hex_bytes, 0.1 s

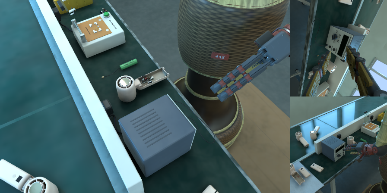R 179 489 353, -74 59 -31, -33 -73 -59, 44. Camera 656, -4 82 57, 100 4 0

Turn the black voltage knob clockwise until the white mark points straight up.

86476B8317057717B2AA6
